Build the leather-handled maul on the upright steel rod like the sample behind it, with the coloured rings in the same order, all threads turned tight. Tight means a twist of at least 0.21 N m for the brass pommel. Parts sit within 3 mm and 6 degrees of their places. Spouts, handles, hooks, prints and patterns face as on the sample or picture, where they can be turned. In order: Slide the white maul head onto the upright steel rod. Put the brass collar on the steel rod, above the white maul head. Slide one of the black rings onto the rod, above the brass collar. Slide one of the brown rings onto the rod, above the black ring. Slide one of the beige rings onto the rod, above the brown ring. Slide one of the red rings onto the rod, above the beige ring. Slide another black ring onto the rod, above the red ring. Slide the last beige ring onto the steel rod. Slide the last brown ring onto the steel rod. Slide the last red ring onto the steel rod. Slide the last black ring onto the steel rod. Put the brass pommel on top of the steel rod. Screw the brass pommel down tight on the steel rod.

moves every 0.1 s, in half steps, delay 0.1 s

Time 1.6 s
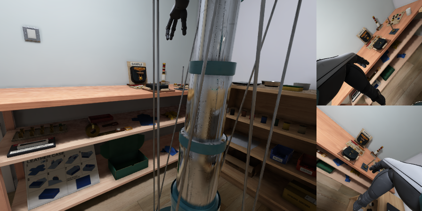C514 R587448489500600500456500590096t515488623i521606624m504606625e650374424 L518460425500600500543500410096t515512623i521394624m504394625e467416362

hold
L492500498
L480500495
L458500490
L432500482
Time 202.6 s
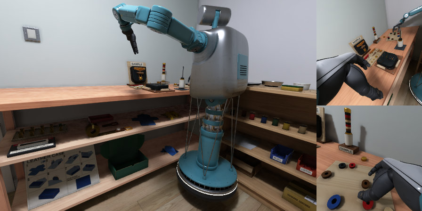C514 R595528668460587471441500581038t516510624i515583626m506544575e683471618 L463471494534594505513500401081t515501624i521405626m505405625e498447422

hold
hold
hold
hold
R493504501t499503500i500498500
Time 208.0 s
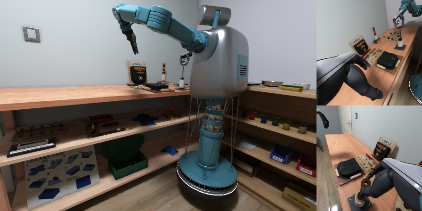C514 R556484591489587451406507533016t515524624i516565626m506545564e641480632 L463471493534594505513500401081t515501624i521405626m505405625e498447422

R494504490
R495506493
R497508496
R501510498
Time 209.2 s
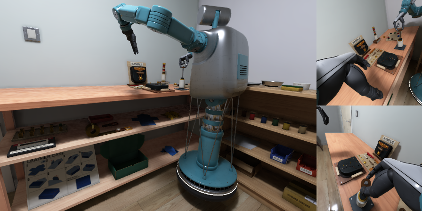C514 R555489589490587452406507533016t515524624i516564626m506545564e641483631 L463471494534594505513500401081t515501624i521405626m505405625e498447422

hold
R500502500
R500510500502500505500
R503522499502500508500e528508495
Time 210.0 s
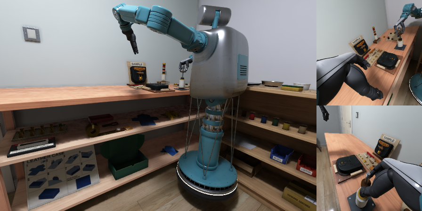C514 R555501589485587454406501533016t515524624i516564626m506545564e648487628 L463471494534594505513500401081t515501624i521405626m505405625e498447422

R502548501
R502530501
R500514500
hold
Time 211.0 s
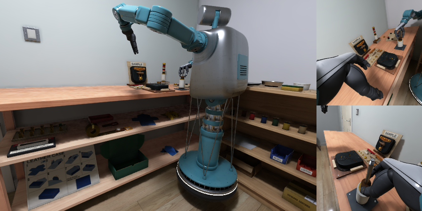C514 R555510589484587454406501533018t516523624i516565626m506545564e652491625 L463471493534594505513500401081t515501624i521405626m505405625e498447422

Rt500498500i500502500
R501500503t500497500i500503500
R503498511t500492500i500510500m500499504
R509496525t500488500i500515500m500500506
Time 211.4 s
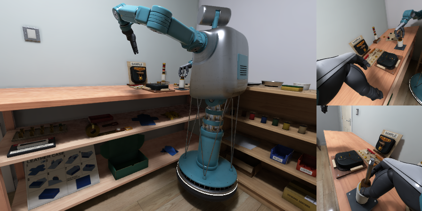C514 R556510589484587454406501533022t515520624i516569626m506545564e652491625 L463471493534594505513500401081t515501624i521405626m505405625e498447422

R516494548m500500506
R525492569t500496500m500500505
R534492583500504500500m500499504
R541492590500508500500m500499503
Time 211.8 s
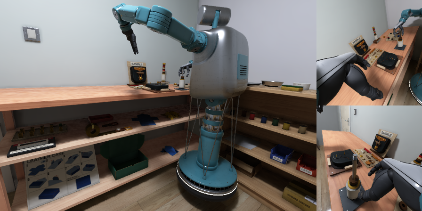C514 R560509601484587454406501534038t515510624i516582626m506544572e659487625 L463471494534594505513500401081t515501624i521405626m505405625e498447422

R547490591500510500500
R554490588500512500500m500500501
R561492583500512500500
R566494578500510500500
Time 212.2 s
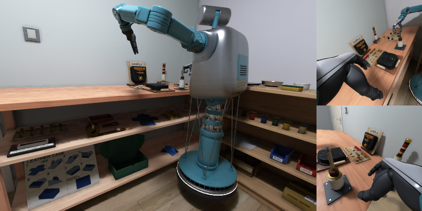C514 R571507620480587455409500541038t515511624i516582626m506543574e672477624 L463471494534594505513500401081t515501624i521405626m505405625e498447422

R571496574500510500500
R574500572500512500500
R574508572500512500500
R574514569500512500500
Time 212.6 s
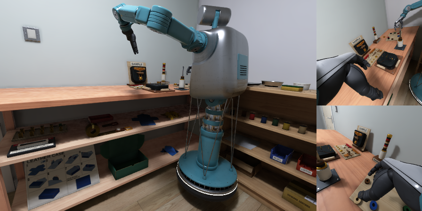C514 R586506637476587457412500548038t515511624i516582626m506544574e684464619 L463471493534594505513500401081t515501624i521405626m505405625e498447422

R574522569500510500500
R572530568500510500500
R571536565500512500500
R569542564500512500500
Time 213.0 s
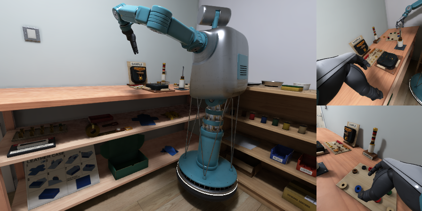C514 R602512652472587459417500556038t515511624i516582626m506544574e689454615 L463471493534594505513500401081t515501624i521405626m505405625e498447422

R567546565500510500500
R560552564500510500500
R553554557500508500500
R543550550501506498500
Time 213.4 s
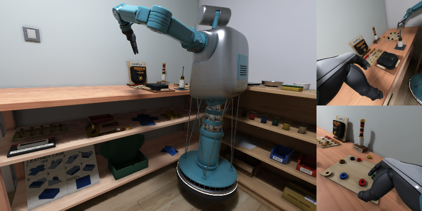C514 R615522666469586461422500562038t515511624i516582626m506544574e688456615 L463471494534594505513500401081t515501624i521405626m505405625e498447422

R530536536
R518522521
R506510510
R501504503
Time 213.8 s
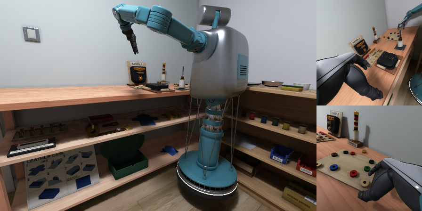C514 R621529673468587461423500563038t515511624i516582626m506544574e686464617 L463471494534594505513500401081t515501624i521405626m505405625e498447422

hold
hold
R493504501t500505500i500496500
R486510501
R481522501i500496500
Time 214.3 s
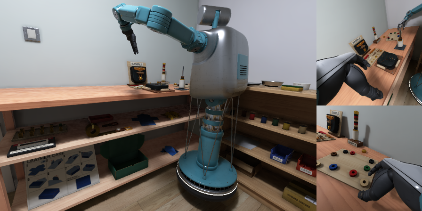C514 R621529673469587462423500563036t515512624i516582626m506544574e685465617 L463471493534594505513500401081t515501624i521405626m505405625e498447422

R481530501t500504500i500495500
R487528499t500504500i500494500
R496520500i500494500
R500510500t499504500i499494500
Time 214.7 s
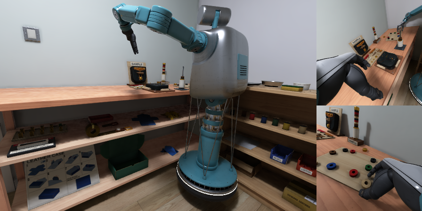C514 R617535673469587462423500563028t516517624i516575626m506544574e683470618 L463471494534594505513500401081t515501624i521405626m505405625e498447422

Rt499504500i499493500
Rt500504500i500493500
Rt500505500i500492500
Rt500505500i500492500
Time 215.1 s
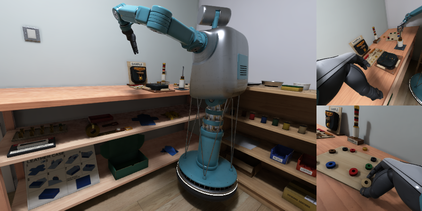C514 R617536673469587462423500563019t515521624i515567626m506544574e683471618 L463471493534594505513500401081t515501624i521405626m505405625e498447422

Rt500501500i500497499
Rt500506498i501492497m500500499
R500500500t501512497i502488496m500500497
R500488500i502490497
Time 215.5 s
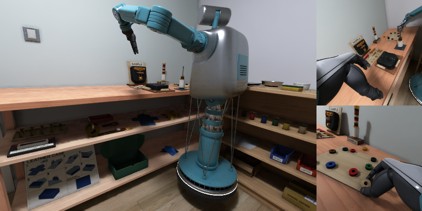C514 R617536673469587462423500563017t515522625i515563626m506544574e683471618 L463471494534594505513500401081t515501624i521405626m505405625e498447422

R498470499t501507499i501494499m500500497
R493446496m500500497
R482426487t500507499m500500497
R463422472i501493498m500500497
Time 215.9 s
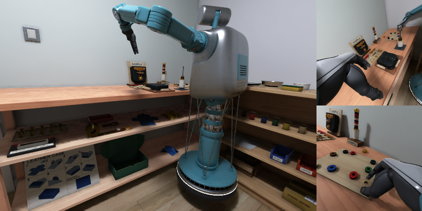C514 R616530673469587462423500564016t515523624i515563626m506544570e684467618 L463471494534594505513500401081t515501624i521405626m505405625e498447422

R443428459t500508499m500500497
R430438449497496501500t500509498i501491497m500500497
R425446446497492501500t501511498i501490497m500500497
R423452441498488499500t501512497i502489496m500500497
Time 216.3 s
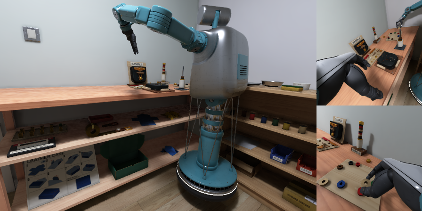C514 R605514664469587461422500563016t515523624i515563626m507544566e687460617 L463471493534594505513500401081t515501624i521405626m505405625e498447422

R426452435498488499500t501514497i502487496m500501498
R432454430498488499500t501515497i502486496
R436454427498488499500m500501499e478514515
R440454423498486499500
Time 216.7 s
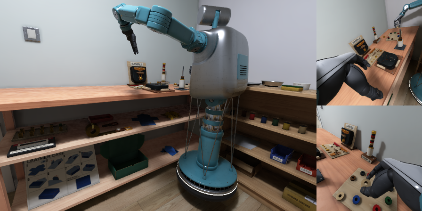C514 R590504650474587458417502556016t515524624i515563625m507545563e683463619 L463471493534594505513500401081t515501624i521405626m505405625e498447422

R445456418498486499500
R452458413498488499500
R456458411498488499500
R457458409497486498500
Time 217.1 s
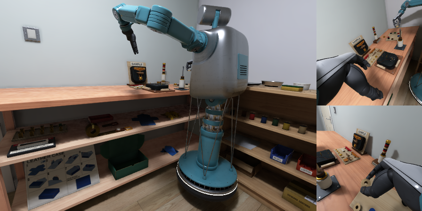C514 R578494633479587455412503547016t515524624i515563626m507545563e678467623 L463471494534594505513500401081t515501624i521405626m505405625e498447422

R458462407497486498500
R455468408498486499500
R453472409498488499500
R451482415498490499500
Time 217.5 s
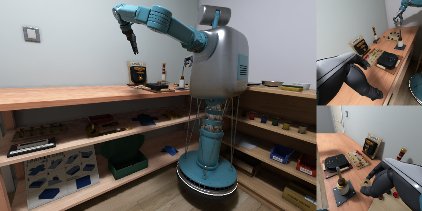C514 R569486612485587452408505538016t515524624i515563626m507545563e666471628 L463471494534594505513500401081t515501624i521405626m505405625e498447422

R453492425498492499500
R463496447e442504513
R476500468
R490500485t501512497i502488496
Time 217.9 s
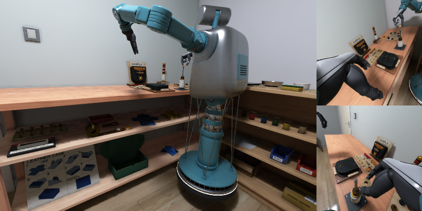C514 R559483597489586451406506533016t515524624i515563626m507545563e650474632 L463472493534594505513500401081t515501624i521405626m505405625e498447422

Rt500507499i501492498
R500500500t500506499i501494498
Rm500500501
R500500500
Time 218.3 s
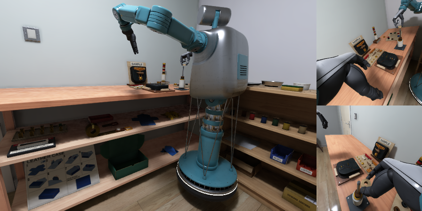C514 R558483595488586451406506533017t515523625i515563626m507545563e648474632 L463471493534594505513500401081t515501624i521405626m505405625e498447422

R497500496m500499501
R496500491501500498500
R494500490
R494500490
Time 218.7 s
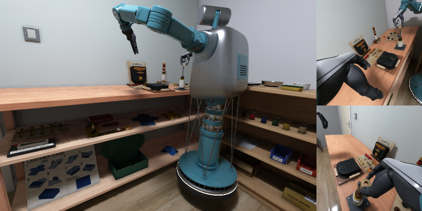C514 R558483594489586451406506533016t515523624i515563625m507545564e647474633 L463471494534594505513500401081t515501624i521405626m505405625e498447422

R494500490
R494500490
R494502490501500498500
R494502490
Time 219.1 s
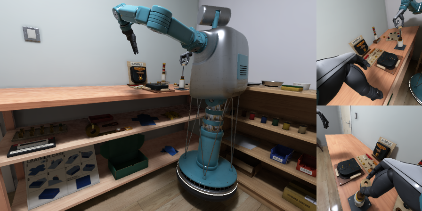C514 R556483592489587451406507533016t515523624i515563625m507544564e645474633 L463471493534594505513500401081t515501624i521405626m505405625e498447422

R494502490
R496502491
R495504493
R497508496
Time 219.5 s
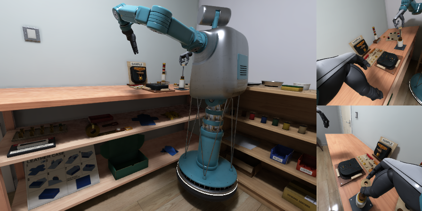C514 R555484589490587452406507533016t515523624i515563625m507544564e642475633 L463471493534594505513500401081t515501624i521405626m505405625e498447422

R501512498
R500512500
R500512500
R497512501
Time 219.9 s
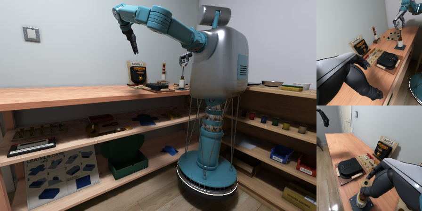C514 R555486589490587452406507533016t515523624i515563625m507544564e642476633 L463471494534594505513500401081t515501624i521405626m505405625e498447422

R497512501
R499510502
R500510500
R500508500
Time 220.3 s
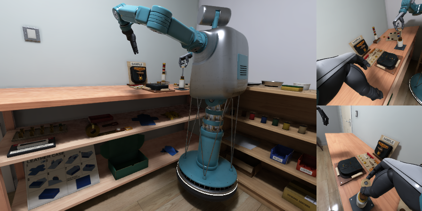C514 R555489589490587451406507533016t515523624i515563625m507544564e643477632 L463471494534594505513500401081t515501624i521405626m505405625e498447422

hold
R500502500
hold
hold
R502508501501500503500
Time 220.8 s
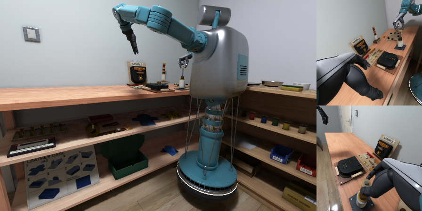C514 R555490589490587452406507533016t515523624i515563625m507544564e643478632 L463471493534594505513500401081t515501624i521405626m505405625e498447422

R503520499501500507500
R503540499502500508500
R503554499503500506500
R503560499
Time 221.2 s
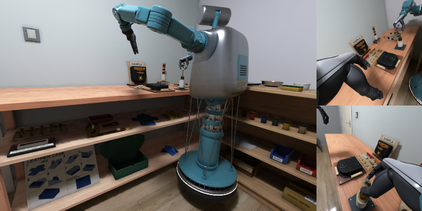C514 R555494589486587452406503533016t515523624i515563625m507544564e647480631 L463471493534594505513500401081t515501624i521405626m505405625e498447422

R501556498
R500542500
R500526500
hold
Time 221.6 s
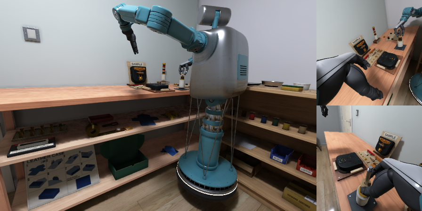C514 R555506589485587453406502533016t515523624i515563625m507544564e651485628 L463471494534594505513500401081t515501624i521405626m505405625e498447422

hold
hold
R499502502t500504499i500497499
Rt499500500i500499500
Rt500499500i500501500
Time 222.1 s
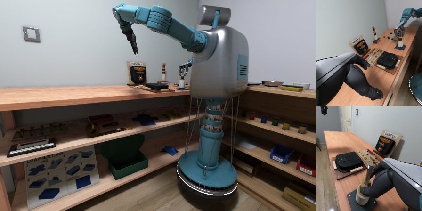C514 R555507589485587453406502533016t515523624i515564625m507544564e652486628 L463471493534594505513500401081t515501624i521405626m505405625e498447422

Rt500498500i500502500
Rt500498500i500502500
R502500501t500497500i500503500
R505498512t500493500i500510500m500500502
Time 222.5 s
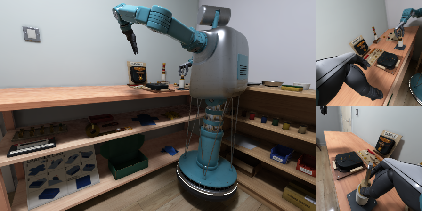C514 R555507589485587453406502533020t515521625i515566625m507544564e652486628 L463471493534594505513500401081t515501624i521405626m505405625e498447422

R509494528t500489500i500515500m500499507
R518490554i500514500m500499507
R525488578500502500500t500496500i500508500m500500506
R527490595499508502500m500500504
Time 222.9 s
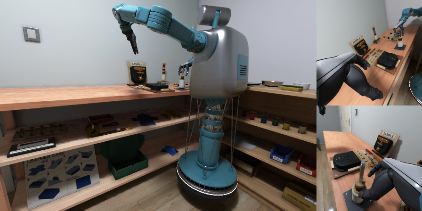C514 R557506595485587453406502533036t515511625i515580626m507543570e656483628 L463471493534594505513500401081t515501624i521405626m505405625e498447422

R524494605499514502500
R517500608500516500500
R513508608502516501500
R511518607502516501500
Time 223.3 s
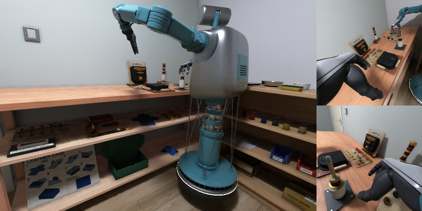C514 R562505617480587454409501541038t515510625i515583626m507543574e665477627 L463471493534594505513500401081t515501624i521405626m505405625e498447422

R509528606500516500500
R509538602500516500500
R509546599502518501500
R509554594502518501500
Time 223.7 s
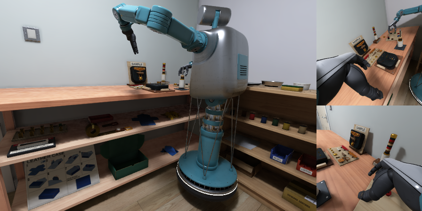C514 R564510640475586456414501551038t515510625i515583626m507543574e665478626 L463471493534594505513500401081t515501624i521405626m505405625e498447422

R509558590502516501500
R509560581500514500500e476516502
R510556572501510498500
R507542552503506499500
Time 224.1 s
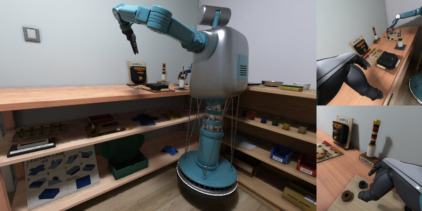C514 R566523660469586460421500561038t515510625i515583626m507543574e661483627 L463471494534594505513500401081t515501624i521405626m505405625e498447422

R504528530
R502514513
hold
hold
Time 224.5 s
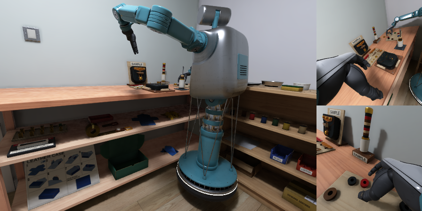C514 R567529668469587461422500563038t515510625i515583626m507543574e657485627 L463471494534594505513500401081t515501624i521405626m505405625e498447422

R495504502t500503500i500498500
R487510502t500505500i500495500
R483522502
R481530501t500504500i500495500
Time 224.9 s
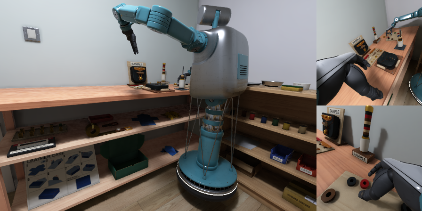C514 R565531668468587461422500563033t515513625i515580626m507543574e655486627 L463471493534594505513500401081t515501624i521405626m505405625e498447422

R488528500t500504500i500495500
R496518500i500494500
R502508501t500504500i500494500
R500502500t500504500i500494500
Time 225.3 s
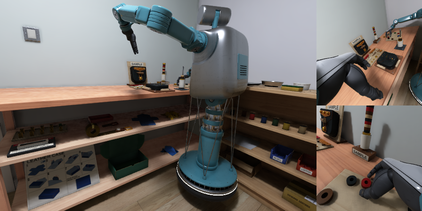C514 R563536668469587461422500563026t515518625i515573626m507543574e652488626 L463471494534594505513500401081t515501624i521405626m505405625e498447422

Rt500505500i500494500
Rt500505500i500494500m499500501
Rt500505500i500494500
Rt500505500i500494500
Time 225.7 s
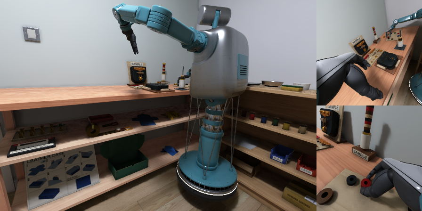C514 R563536668469587461423500563017t515523625i515566626m506543574e652489626 L463471493534594505513500401081t515501624i521405626m505405625e498447422

Rt500503499i500496499
R500498500t500508498i501491497m500500498
R500488500t501514496i502487495m500500497
R501470498t501516496i502486495
R497442494t501516496i502486496m500500497
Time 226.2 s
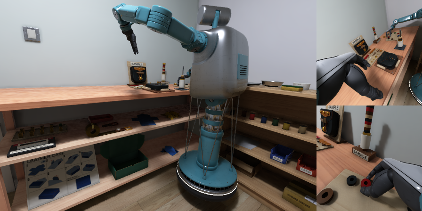C514 R563535668469587461422500563015t515524624i515563625m506543573e652488627 L463471494534594505513500401081t515501624i521405626m505405625e498447422

R493420484m500500497
R485410466m500500497
R477412448m500500497
R471418433498494499500
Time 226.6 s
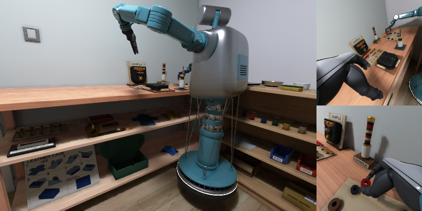C514 R561520665468587462423500563014t515525624i515564625m506543569e655483628 L463471494534594505513500401081t515501624i521405626m505405625e498447422

R471426424498488499500m500500497
R479434415497484498500e500474509
R488438411497482496500m500500497e501476507
R497442407497482496500
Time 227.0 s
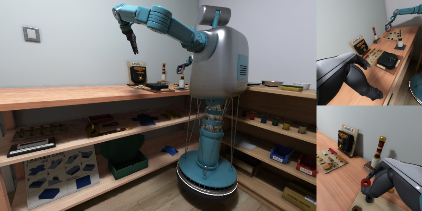C514 R556503648472587459418501558014t515525624i515564626m506544566e656477630 L463471494534594505513500401081t515501624i521405626m505405625e498447422

R504446403497482498500
R508448404498484499500m500501499
R509452402498484499500
R507460398497482498500
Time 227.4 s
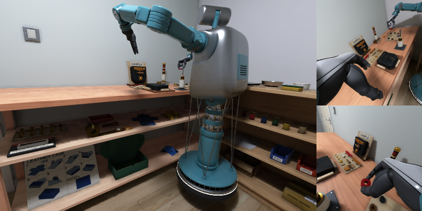C514 R557491627479587455412503547014t515525624i515564626m506544564e656474631 L463471494534594505513500401081t515501624i521405626m505405625e498447422

R505468397497482496500
R501478400497484496500
R499488408497488498500
R499496433
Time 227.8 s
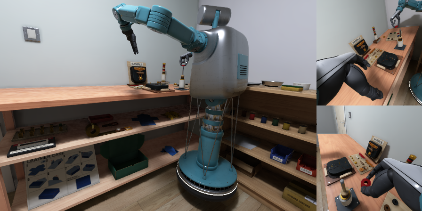C514 R558484605487587452407506536015t515525624i515564626m506545563e653472632 L463471493534594505513500401081t515501624i521405626m505405625e498447422

R498500460
R499500481
hold
R500500500
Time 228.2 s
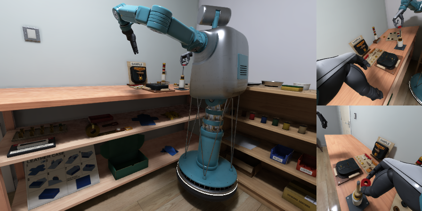C514 R558484595488586451406506533015t515525624i515564626m506545563e649473633 L463471494534594505513500401081t515501624i521405626m505405625e498447422

hold
hold
R497500496
R496500491
R495500488
